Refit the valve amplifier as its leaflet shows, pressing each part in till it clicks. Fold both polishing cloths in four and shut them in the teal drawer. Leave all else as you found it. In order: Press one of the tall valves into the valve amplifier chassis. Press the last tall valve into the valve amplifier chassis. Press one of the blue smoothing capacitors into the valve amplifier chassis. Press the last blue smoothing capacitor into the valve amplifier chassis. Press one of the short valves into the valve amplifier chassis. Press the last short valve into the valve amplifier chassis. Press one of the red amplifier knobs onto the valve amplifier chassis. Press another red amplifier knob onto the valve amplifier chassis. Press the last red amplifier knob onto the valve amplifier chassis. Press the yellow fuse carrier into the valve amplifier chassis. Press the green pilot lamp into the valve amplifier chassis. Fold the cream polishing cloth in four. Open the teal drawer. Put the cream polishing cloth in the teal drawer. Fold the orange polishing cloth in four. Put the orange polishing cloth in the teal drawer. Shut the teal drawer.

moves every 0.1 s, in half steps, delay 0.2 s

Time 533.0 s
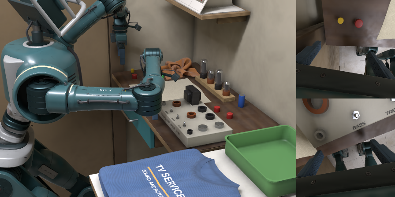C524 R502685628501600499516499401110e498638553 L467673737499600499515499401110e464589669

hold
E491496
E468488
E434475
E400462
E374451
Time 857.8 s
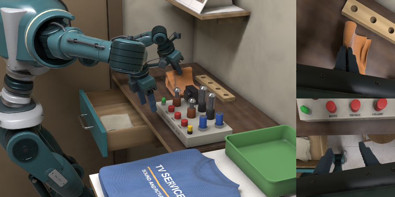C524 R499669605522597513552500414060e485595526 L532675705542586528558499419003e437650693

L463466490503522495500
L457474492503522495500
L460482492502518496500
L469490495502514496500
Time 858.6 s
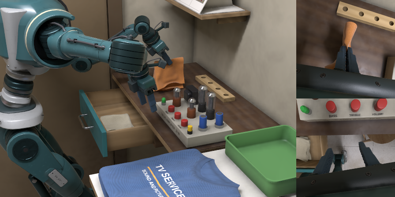C524 R499669606522597513552500414060e485595526 L521663701553582522539500408003e428658697

hold
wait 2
L486498496500508500500
L470496489500514500500
L450494484500522500500
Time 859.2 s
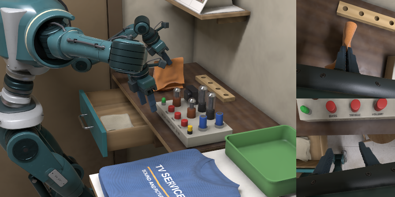C524 R499669605522597513552500414060e485595526 L521663701553582522539500408003e429658697

L438492479500526500500
L429494478498526501500
L428498480500524503500
L428500480500524503500
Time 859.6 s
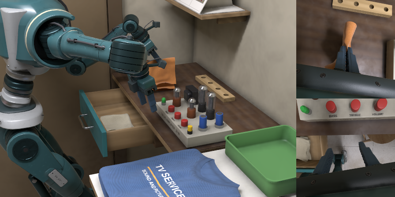C524 R499669606522597513552500414060e485595526 L511662698556582515526500403003e422662700

L426502481500524500500
L428504482500520500500
L428506482498514501500
L429510481
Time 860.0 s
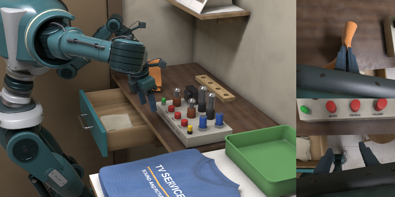C524 R499669606522597513552500414060e485595526 L494661694558582504507500400003e411668702

L432512484500500500500
L457508489
L485502497
hold
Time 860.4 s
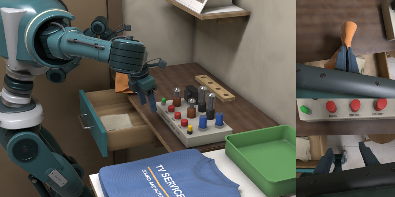C524 R499669605522597513552500414060e486595526 L480663690558582502504500400003e399672703

hold
hold
hold
hold
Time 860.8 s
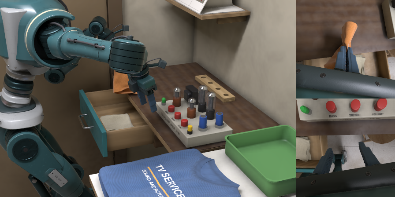C524 R499669606522597513552500414060e486595526 L479663690557582502504500400003e398673703

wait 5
Le504502486
Le505510459
L502500499e507514437
Le506510430
Le505504444
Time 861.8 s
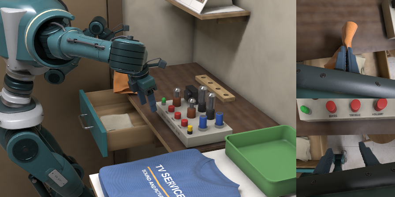C524 R499669606522597513552500414060e486595526 L479663690558582502504500400003e398674700

hold
hold
hold
hold
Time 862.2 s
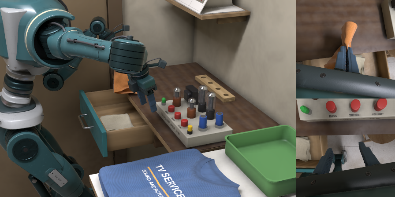C524 R499669605522597513552500414060e485595526 L479663690557582502504500400003e399675688

hold
L485500497
L469504495500498503500
L454510492500496503500
L444516490500496503500
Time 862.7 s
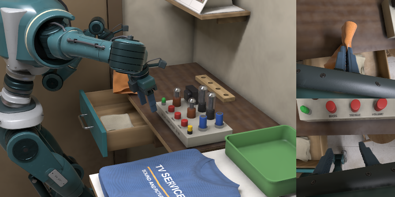C524 R499669606522597513552500414060e485595526 L478663690557582502504500400003e398675689

L443526491500496503500
L447536493500494506500
L461548497500494506500
L473554499500496506500
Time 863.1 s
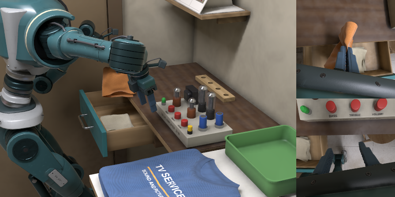C524 R499669606522597513552500414060e486595526 L466668688555583505508500400003e388678687

L484550500500500506500
L493538501498500504500
L498522501
hold
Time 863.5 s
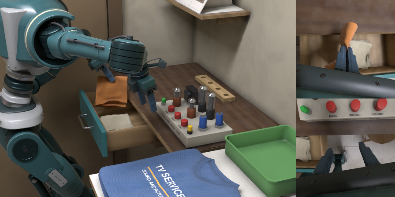C524 R499669606522597513552500414060e485595526 L461678688552585506510500401003e375678686

hold
hold
hold
hold
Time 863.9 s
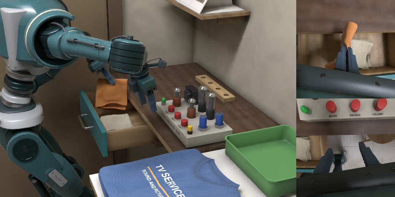C524 R499669606522597513552500414060e485595526 L461680688551586505511500401003e373678686

hold
hold
hold
hold
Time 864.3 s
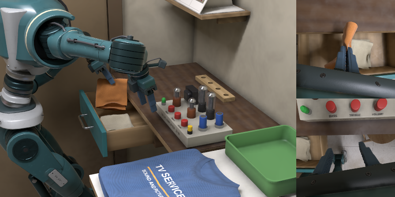C524 R499669606522597513552500414060e485595526 L461680688551586505511500401003e373678686

hold
hold
hold
hold
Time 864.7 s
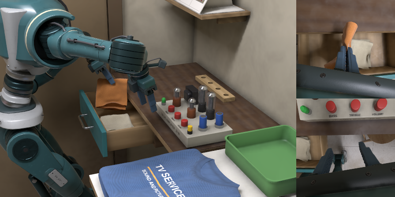C524 R499669606522597513552500414060e486595526 L461680688551586505511500401003e373678686

hold
hold
hold
hold
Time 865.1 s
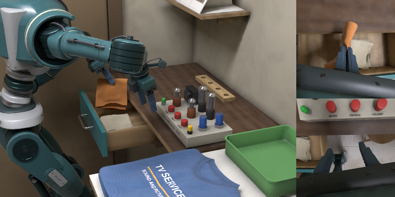C524 R499669606522597513552500414060e486595526 L461680688551586505511500401003e373678686

hold
hold
hold
hold
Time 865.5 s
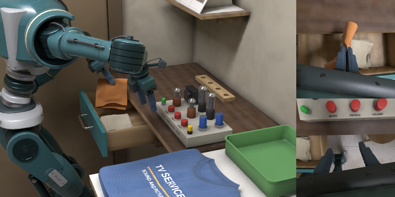C524 R499669606522597513552500414060e486595526 L461680688551586505511500401003e373678686

hold
hold
hold
hold
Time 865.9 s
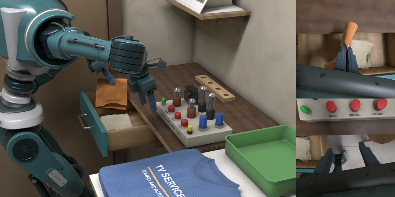C524 R499669606522597513552500414060e486595526 L461680688551586505511500401003e373678686

hold
hold
L499510498500500503500
L496522498501498504500
L496534498500494506500
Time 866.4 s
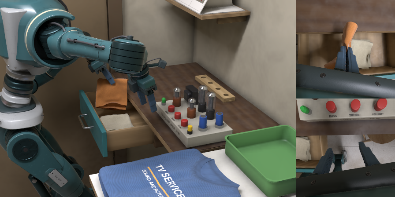C524 R499669606522597513552500414060e485595526 L461680688551586505511500401003e373678686

L494542500498492507500
L494546502499494508500
L492546506499496508500
L493546514498496510500
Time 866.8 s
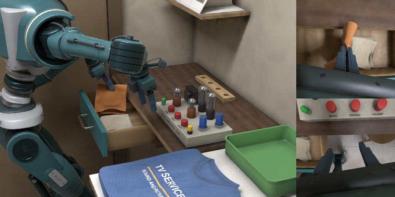C524 R499669606522597513552500414060e485595526 L460687688547588507515500401003e371678684

L494546518498496510500e495500497
L497542524499498511500
L493540526498498513500
L495536531498498513500
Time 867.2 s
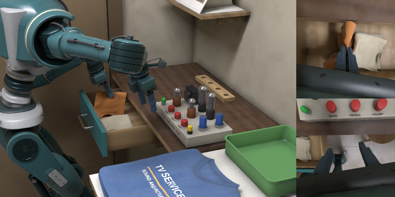C524 R499669606522597513552500414060e485595526 L459697691540591507518500402003e368678684

L493536532498498513500
L494532534498498513500
L494530536498496513500
L496524529498498510500
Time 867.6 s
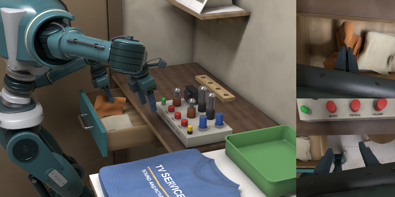C524 R499669606522597513552500414060e485595526 L458705697531595506519500402003e370678686

L497518521500498506500
L499510511500500503500
hold
hold
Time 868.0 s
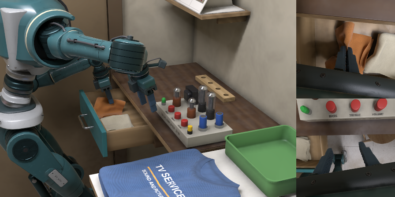C524 R499669606522597513552500414060e485595526 L457709702526596505521500402003e371678689

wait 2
L498504507501498502500
L496508517503498503500
L493514526504498507500
L493518532505498509500
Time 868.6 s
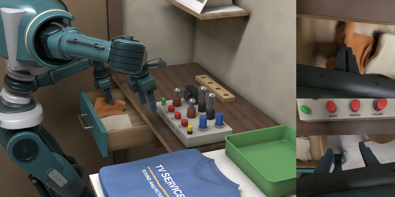C524 R499669605522597513552500414060e485595526 L457710703525597505521500402003e372678690

L493522535506496508500
L493522535506496508500
L493518529506498508500
L494512521505498506500
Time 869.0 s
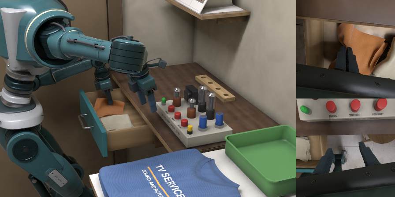C524 R499669606522597513552500414060e485595526 L455714710520598509523504403003e373677693

L496508511
hold
hold
hold
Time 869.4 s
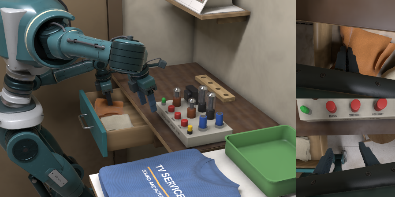C524 R499669606522597513552500414060e485595526 L454717714516598512524508403003e373677694

L500500497500500500511
L502498496500500500523
L503496495
L503492495500500500512
L502482496
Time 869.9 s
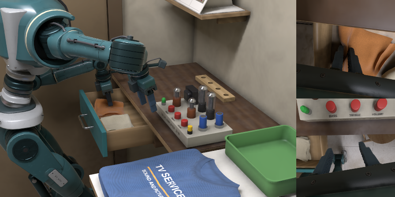C524 R499669606522597513552500414060e485595526 L454717714516598512524508403016e373677694

L502470499
L499456498497502497500
L499444496495504494506
L499436493494506490500
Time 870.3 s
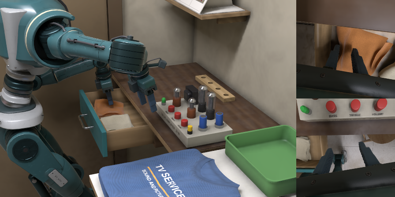C524 R499669606522597513552500414060e485595526 L455714713516598512524508403028e374677694

L502432490493506485506
L502436487494504484500
L504446486498500486500
L502470490498500491500
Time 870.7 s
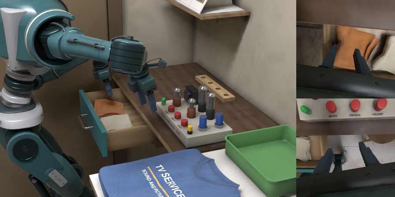C524 R499669606522597513552500414060e485595526 L455702712522597509521504402039e374677695

L502490496
L500500500500500500500
hold
hold
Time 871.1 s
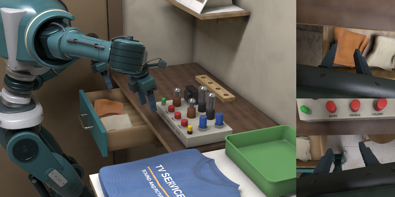C524 R499669605522597513552500414060e485595526 L455692710530595506520500402040e374677695

R492504512498494501497 L506484500500500494503
R483510527497484503491e525506526 L512464498501500489510
R475514545495476504500 L523444499503500482500
R468518555495470504493 L534434503506500479508
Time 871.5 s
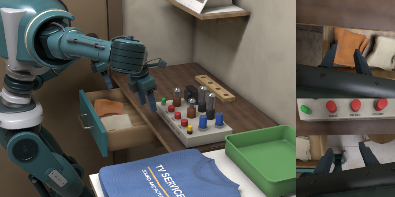C524 R499669606522597513553500415057e486595527 L455691710531595507521500402044e374677695

R463520562495466507500 L549438511506498482500
R463522562495464507494 L559450518504496486508
R464522559495464507500 L569456520502494487500
R464520559494466505495 L571462522502494487503
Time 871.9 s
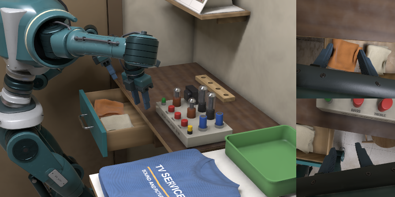C524 R492673617516598514569499428044e496595539 L462679711543590510521500402058e381677696

R461518559495466504500e531496586 L560470518502496490500
R457516557495466504494e526500583 L543478514502498493500
R454514554495466504500e518504584 L522488508
R453512550497466503500
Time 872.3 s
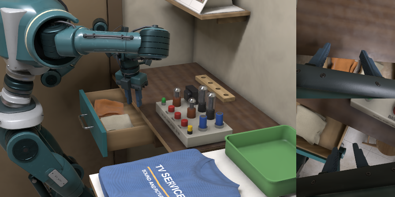C524 R485677630509599513585499448033e504596557 L476671715550586513525500403070e394675699

R469506531498478501500
R486502512
hold
hold
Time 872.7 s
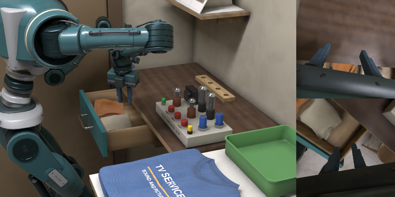C524 R476680640504599511595499468027e507597572 L479669716551585513525500403070e397674700

L500500500
hold
R489502512500492500494
R469506531497478500500
R452510546496468501489
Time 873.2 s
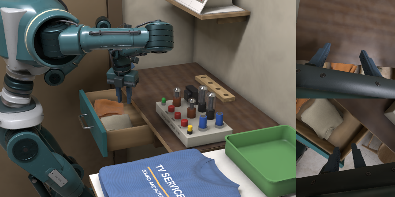C524 R476680640504599511595500468027e507597572 L479669716551585513525500403070e396674700

R446512551496466501500
R446512551497464500495
R445512549497464500500
R442514543497468500500
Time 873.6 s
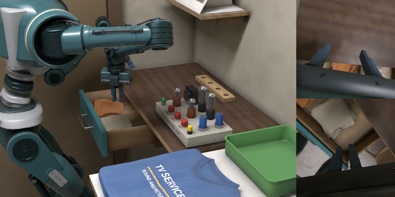C524 R469681647502600509599500484016e507599586 L479669716551585513525500403070e396674700

R436520536496472495500
R432522528496476493496
R427524525495476491500
R427526522497478490495
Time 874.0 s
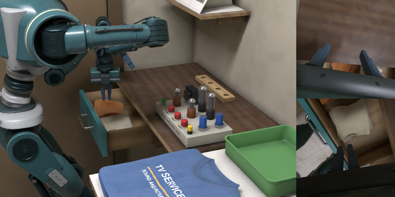C524 R455685657501600507599498510011e503602604 L479669716551585513525500403070e396674700

R429528521497478490500
R442538518498482491500
R458552512498488494500
R475558508
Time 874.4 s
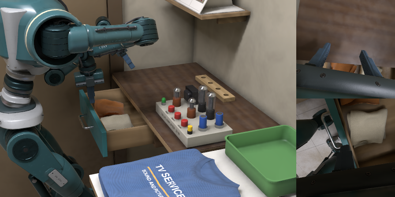C524 R440691662508600504596492527000e494607622 L479669716551585513525500403070e396674700

R488550505500498500500
R497534503e493534498
R498514501
R500504500
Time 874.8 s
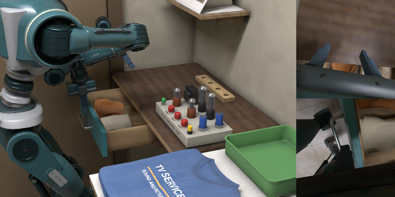C524 R434701664510599503594489532000e487614629 L479669716551585513525500403070e396674700

hold
hold
R507500502
R511500504
R516500507
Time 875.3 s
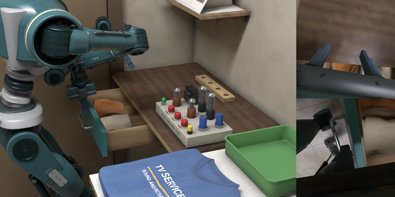C524 R434703665510599504594489533000e487617629 L479669716551585513525500403070e396674700

R522500508502500496500
R530502511502500493500
R544504515504502486500
R555508519509502477500
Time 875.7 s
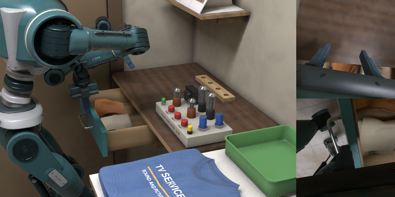C524 R436703665510599504594489533000e488616628 L479669716551585513525500403070e396674700

R558510522511500467500e491510508
R562512524512500461500e490528503
R563512522513502460500e490540498
R566512523513502460500e489536499
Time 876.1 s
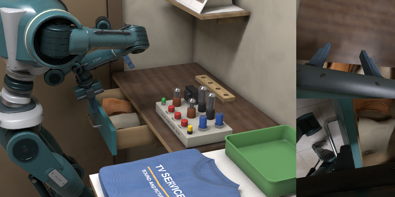C524 R446704669527596510590471532000e488615629 L479669716551585513525500403070e396674700

R565514521513502460500e487540498
R566514523513500460500e484532503
R565512521513500460500e481520511
R564510520512502461500e479514515
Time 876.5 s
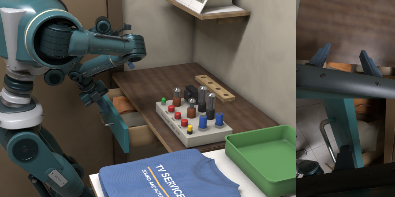C524 R457706674552583518579445527000e485623629 L479669716551585513525500403070e396674700

R561512519513502463500e480528507
R558510519511500467500e485534497
R550508516510500471500e486528499
R535506510505500481500
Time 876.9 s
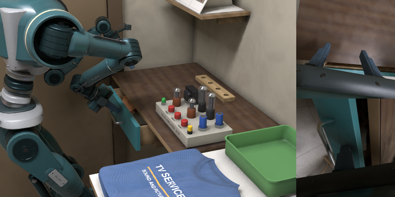C524 R468707678572565525561424521000e481627631 L479669716551585513525500403070e396674700

hold
hold
hold
hold
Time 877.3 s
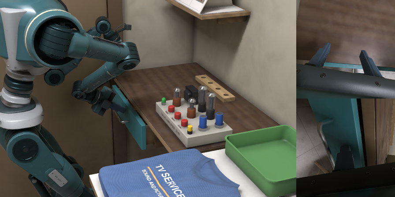C524 R473707679579555528552417519000e479631631 L479669716551585513525500403070e396674700

R519506505500502500500
R529508510500502497500
R536508512
R532506510
R531506508
R526506507
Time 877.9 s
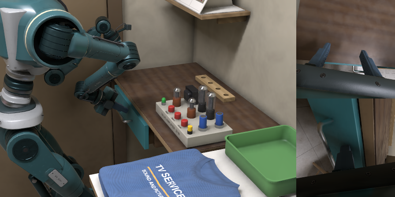C524 R476708680580554527551416518000e479630631 L479669716551585513525500403070e397674700

R522506505
R517504504
R514504504
hold
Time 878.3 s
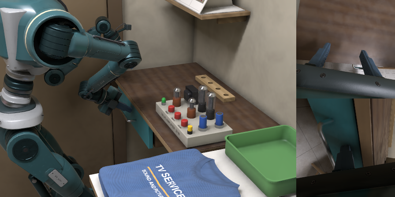C524 R480708682579554528551416518000e480629630 L479669716551585513525500403070e396674700

hold
R508504501
hold
R513504502
R515504503
hold
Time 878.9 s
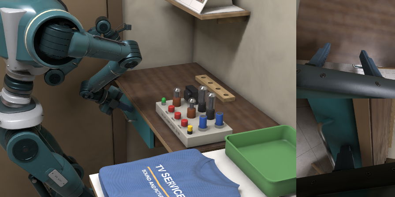C524 R480708682579554527551416518000e481629630 L479669716551585513525500403070e397674700

hold
R515504503
hold
R517506504
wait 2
R503498497498500501500
R486492493498500504500
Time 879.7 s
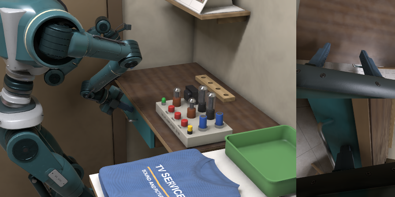C524 R481708682579554528551416518000e481629630 L479669716551585513525500403070e396674700

R462482485498502507500e502498499
R442474478498502510510e502498499
R445474475494500518509
R459478477489500527515
